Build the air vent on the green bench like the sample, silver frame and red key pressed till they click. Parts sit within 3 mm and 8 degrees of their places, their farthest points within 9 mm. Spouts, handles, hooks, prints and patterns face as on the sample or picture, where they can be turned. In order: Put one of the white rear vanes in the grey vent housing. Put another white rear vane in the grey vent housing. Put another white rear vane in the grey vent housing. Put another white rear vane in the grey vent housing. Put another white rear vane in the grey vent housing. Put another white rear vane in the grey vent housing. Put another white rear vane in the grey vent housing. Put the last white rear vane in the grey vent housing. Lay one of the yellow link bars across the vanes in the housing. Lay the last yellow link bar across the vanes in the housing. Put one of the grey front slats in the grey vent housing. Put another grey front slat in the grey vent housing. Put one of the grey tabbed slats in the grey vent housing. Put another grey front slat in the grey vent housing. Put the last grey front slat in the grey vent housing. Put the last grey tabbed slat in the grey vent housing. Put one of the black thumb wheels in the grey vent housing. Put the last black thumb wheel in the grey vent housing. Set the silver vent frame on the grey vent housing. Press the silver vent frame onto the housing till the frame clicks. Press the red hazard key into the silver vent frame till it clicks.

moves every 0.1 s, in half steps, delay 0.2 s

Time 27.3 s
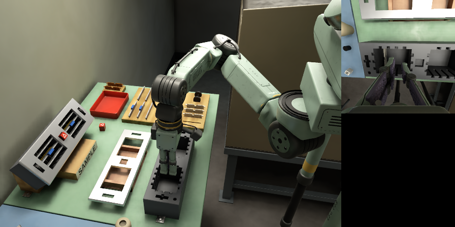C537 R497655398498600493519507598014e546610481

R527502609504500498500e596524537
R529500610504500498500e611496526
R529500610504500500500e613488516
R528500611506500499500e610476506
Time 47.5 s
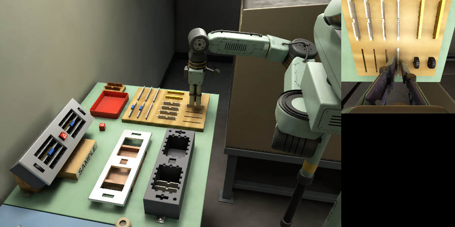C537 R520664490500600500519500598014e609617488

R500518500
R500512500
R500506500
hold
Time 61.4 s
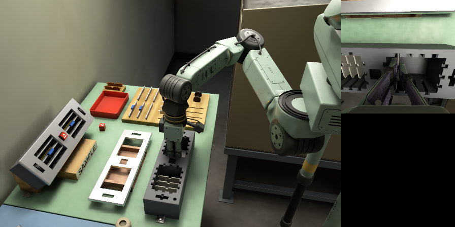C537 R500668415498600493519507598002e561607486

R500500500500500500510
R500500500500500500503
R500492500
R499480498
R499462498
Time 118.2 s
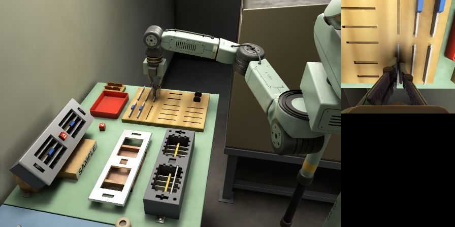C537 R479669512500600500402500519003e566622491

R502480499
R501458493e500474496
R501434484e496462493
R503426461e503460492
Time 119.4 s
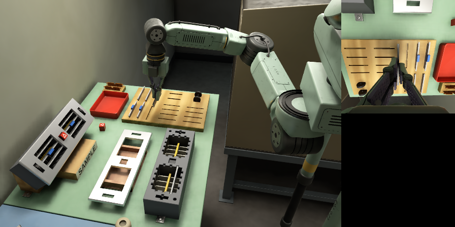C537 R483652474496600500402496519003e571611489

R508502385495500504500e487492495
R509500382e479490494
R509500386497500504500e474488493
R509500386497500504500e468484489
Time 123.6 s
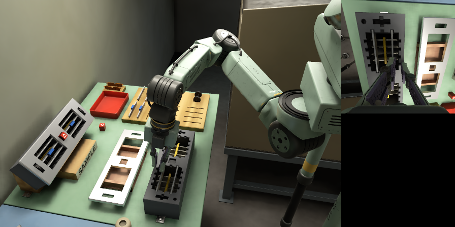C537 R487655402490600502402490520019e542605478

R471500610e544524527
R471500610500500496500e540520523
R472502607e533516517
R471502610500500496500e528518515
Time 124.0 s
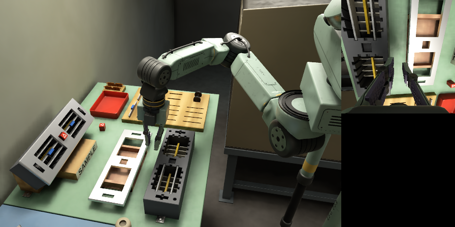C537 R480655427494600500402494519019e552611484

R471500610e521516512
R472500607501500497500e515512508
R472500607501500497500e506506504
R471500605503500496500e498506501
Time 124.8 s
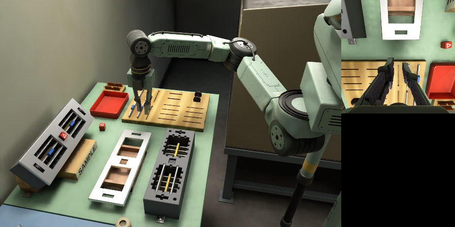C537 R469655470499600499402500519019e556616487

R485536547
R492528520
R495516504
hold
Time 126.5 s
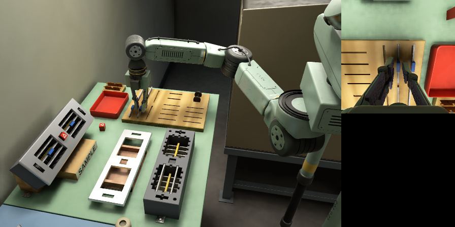C537 R465667484500600500402500519019e555622488

hold
hold
hold
hold
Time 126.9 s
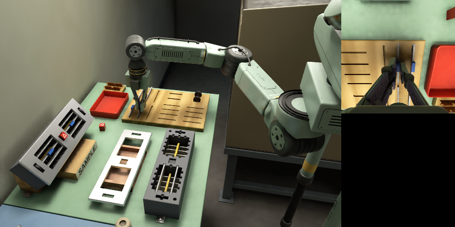C537 R465667484500600500402500519007e555622488

hold
R500498500
R500488500
R500472500e498482496
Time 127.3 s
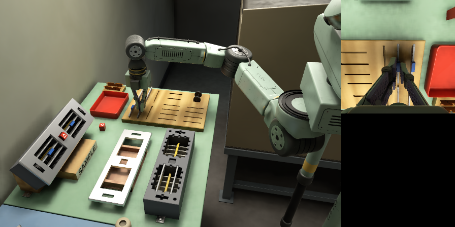C537 R465667484500600500402500519007e555622488

R504446489e499466494
R507426474e497452490
R516430446e510438488
R525448419e518444491
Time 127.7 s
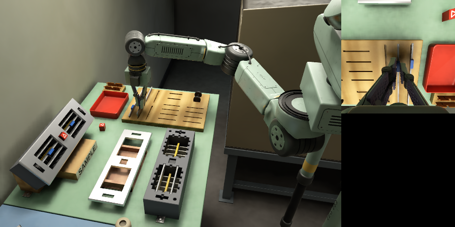C537 R466657482499600500402499519007e555616486

R531472400497500499500e518466496
R533490390e513486500
R534500388495500498500e506494499
R535500389495500498500e502496499
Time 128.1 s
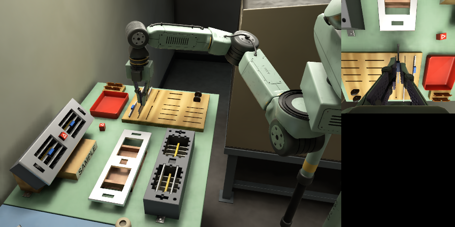C537 R472650462499600500402499519007e558607485

R534500388494500501500e496492495
R534500388e490488494
R534502388496500500500e479502494
R533500386496500500500
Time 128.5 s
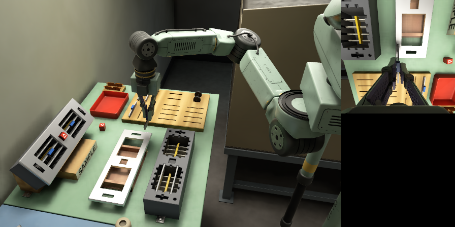C537 R478650442499600498402499519007e558605484

R533500386
R534500388496500500500e463486480
R535500389e462482476
R533500390496500500500e457478472
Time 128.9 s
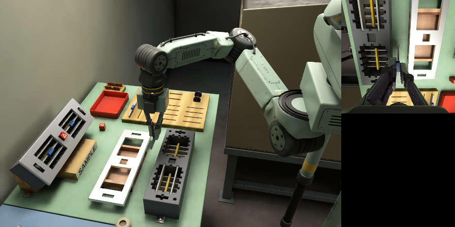C537 R485650419499600496402499519007e551604481

R530502394496500500500e447492470
R526506407
R518510433
R512510461e470514488
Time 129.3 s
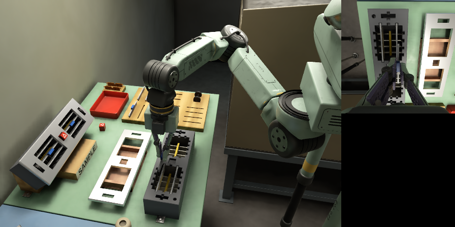C537 R493650394498600494402499519007e540601475

R506506484e481520498
R502504495
hold
hold
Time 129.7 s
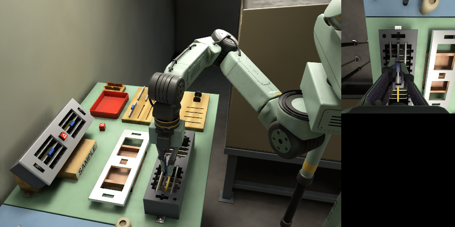C537 R495652389498600493402500520007e536603473

R500506500
R499514498500498500500
R500518500
R500516500
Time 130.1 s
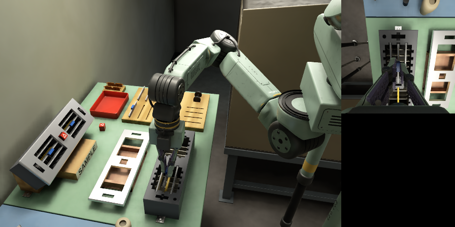C537 R495653389498600493402500519007e536604473

R500516500506500499500
R500516496512500497500
R500512496510500497500
R499510498506500499500
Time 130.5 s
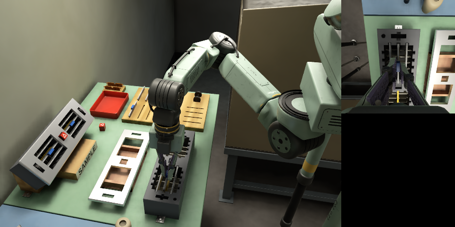C537 R495657388500600497402500519007e534603472

R500508500
R500506500
hold
hold
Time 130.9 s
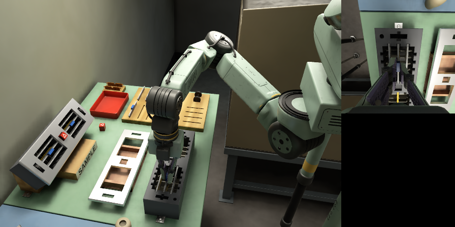C537 R494658388500600500402500519007e532603470

hold
R500500500500500500510
R500500500500500500508
hold
hold
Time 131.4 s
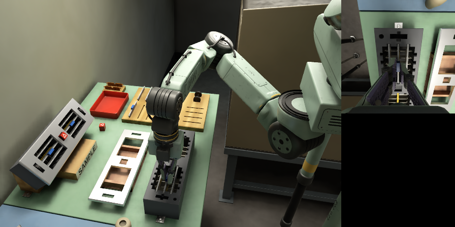C537 R494659388500600500402500519008e532603470

R500494500
R500484500e505486497
R499476512
R494474534
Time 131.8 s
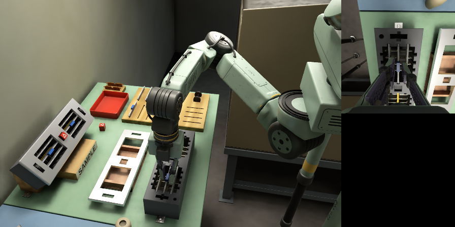C537 R494658388500600500402500519015e533602470

R488482562
R483490584e552520542
R480496601e560524544
R479500608e560526542
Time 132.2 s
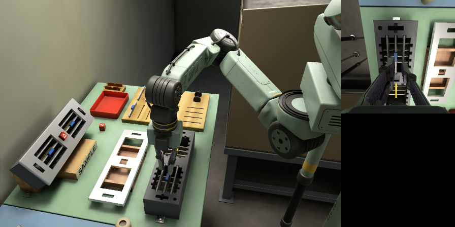C537 R492653400500600500402500519015e540604476

R479502608e558526536
R480502610e555524531
R479500608e548522525
R479500608e544520521
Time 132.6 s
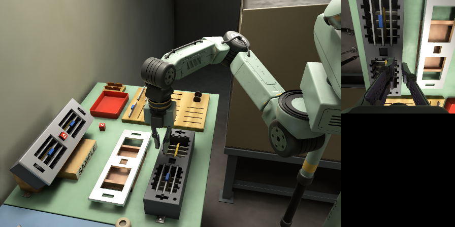C537 R489653420500600499402500519015e553609484

R480500605e544496512
R479500606e543480506
R478498609e537490507
R479500606e523504506
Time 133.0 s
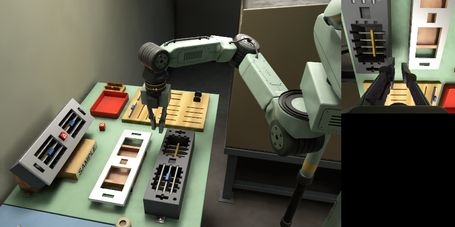C537 R484653443500600499402500519015e562610487

R479502608e514510506
R481500607e509510505
R480500605e501506502
R479500606e494506501
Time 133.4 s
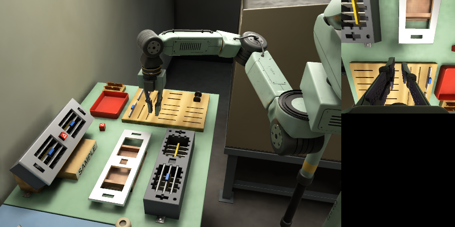C537 R480653465500600499402500519015e566612488

R477500607e488506499
R478500609e480504496
R477504607e475506494
R478510604e468508493
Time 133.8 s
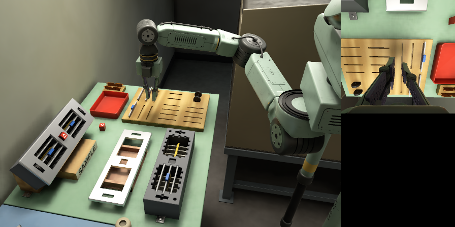C537 R476653488500600499402500519015e563613488

R480528592e469516495
R483548575e477526498
R488552544e483524502
R492542520
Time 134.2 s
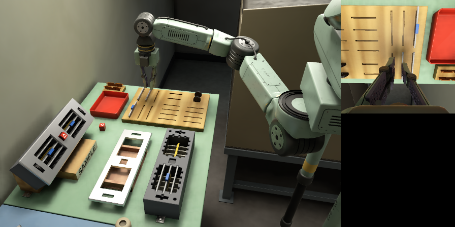C537 R472659511500600499402501519015e557616487

R495526504
R497510499
hold
hold
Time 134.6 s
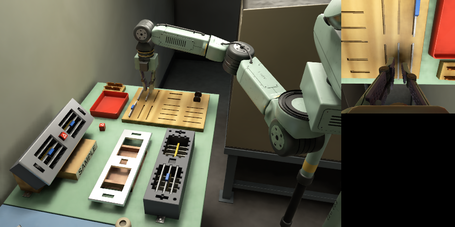C537 R471665513500600500402500519015e556619488

R500508500
R500516500
R498520501
R498518501
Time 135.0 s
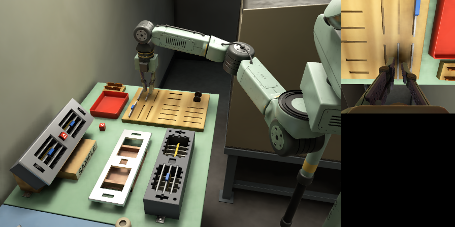C537 R471666513500600500402500519015e556620488

R500512500
hold
hold
R500500500500500500485
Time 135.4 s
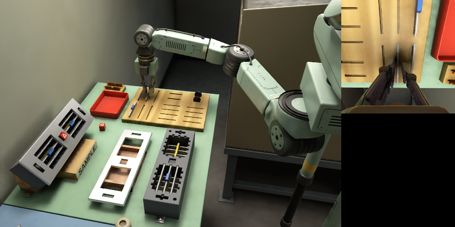C537 R471669513500600500402500519015e557622488

hold
hold
hold
hold
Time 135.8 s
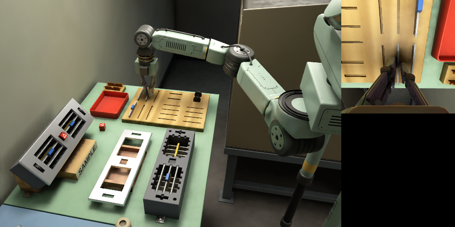C537 R471669513500600500402500519004e557622488

hold
hold
hold
R500498500
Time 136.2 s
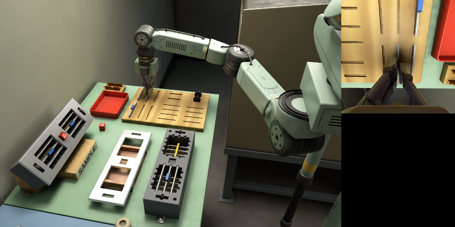C537 R471669513500600500402500519003e557622488

R500486500
R501470497
R504444489
R507424479e505458493
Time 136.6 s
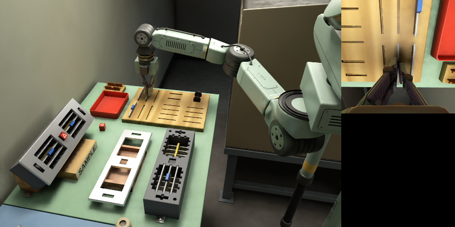C537 R471665513500600500402500519003e556620488

R518422451e521454497
R527440424499500498500e538466501
R537466404496500497500e541480507
R540486396494500496500e541488507
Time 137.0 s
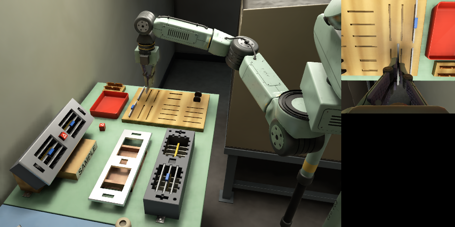C537 R474652503500600501402500519003e561612487

R541498393493500495500e542470499
R541500389493500495500e537468498
R542500390495500494500e530480498
R543502388496500495500e522490500
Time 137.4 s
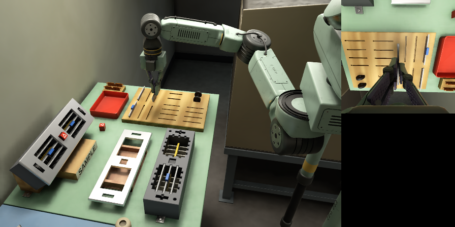C537 R483650481502600498402503519003e570607488

R541502393494500496500e515492499
R542500390493500495500e510490497
R540500391493500495500e503490496
R540502387494500496500e496494497
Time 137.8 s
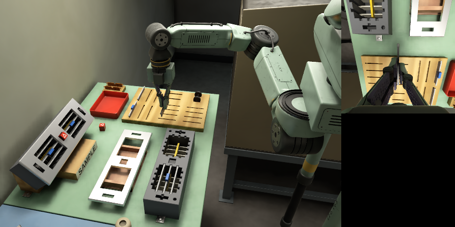C537 R493650456506600495402507518003e574604487

R541500389494500496500e487504500
R542500390494500496500e481502498
R538506397496500495500e479492494
R532512411e479488493
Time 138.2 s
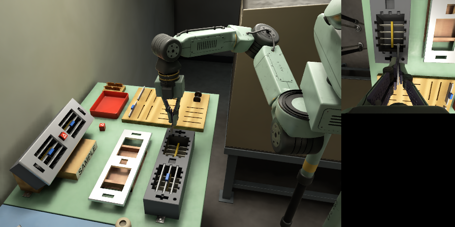C537 R500650435507599492402509518003e572603487

R523518438e482496495
R512520465e491504500
R505516487
hold
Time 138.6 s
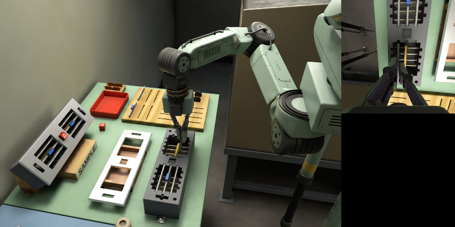C537 R506653422509599492402510518003e568602486

hold
hold
R500506500
R500512500
R501516502
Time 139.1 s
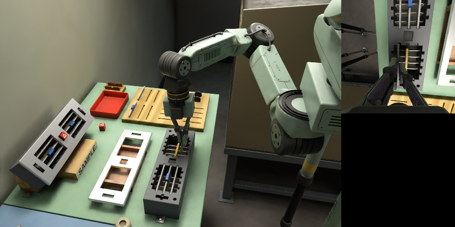C537 R506655421509599491402510518003e568602486

R501516502500502500500
R500516500506502499500
R498514496511500499500
R498512496511498499500
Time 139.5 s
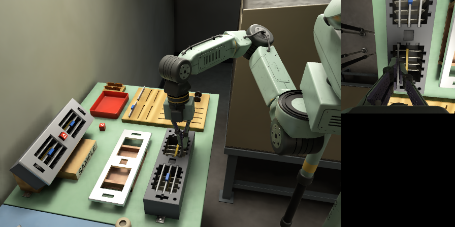C537 R506658422509599494402510519003e568603486

R499510498506500499500
R500508500
R500506500
hold
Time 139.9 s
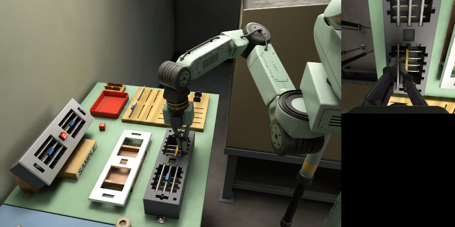C537 R506660421510600498402510519003e565602485

hold
hold
R497500499500500500510
R497498499500500500503
R498488501e500488496
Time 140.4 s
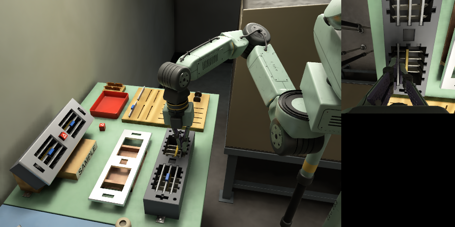C537 R505660421510600498402510519007e565602485

R498478505e505486496
R491468522e510490497
R481468543500500500507e513498500
R469478569e516506506
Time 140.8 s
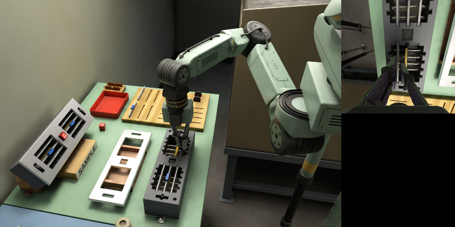C537 R504656423510600498402510519008e566600484

R461490588501500502500e516516510
R454498598502500504500e514520511
R455500600502500504500e512520510
R454502598502500504500e506518508
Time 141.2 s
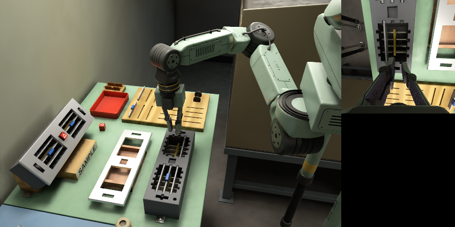C537 R497653440509600498402509519015e569603486

R455502600503500505500e501516506
R454502598503500505500e495514504
R454500601503500505500e487512502
R453500599e482512500
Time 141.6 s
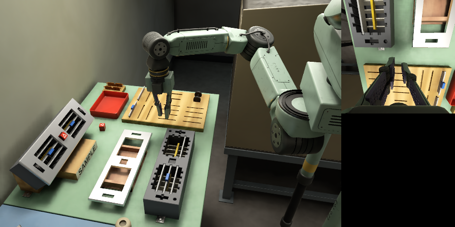C537 R487653461506600498402506519015e569606488

R454502598502500504500e479512499
R453502599503500505500e472510498
R454500601e469510495
R454500601503498505500e461508493
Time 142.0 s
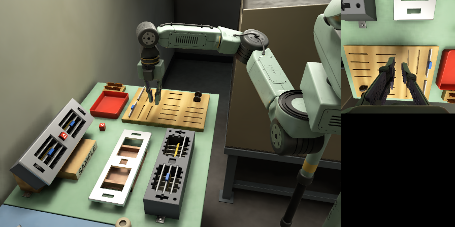C537 R478653481504600498402504519015e564609487

R454502598503498505500e457510490
R454508598504500505500e449512487
R454520594e442514482
R464540576504500503500
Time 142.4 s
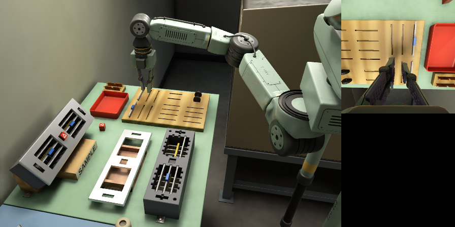C537 R468654505501600499402501519015e554611485

R472552556
R484546530
R492534511
R496518502
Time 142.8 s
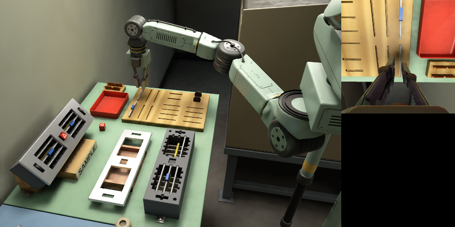C537 R463663515500600499402500519015e546616483

hold
hold
R499500498
R499502498
R500508500
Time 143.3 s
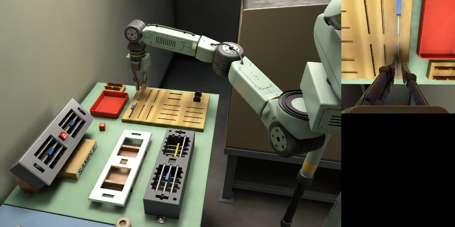C537 R463665515500600500402500519015e546618483

R500516500498502501500
R500518500
R500516500500500500500
R500512500
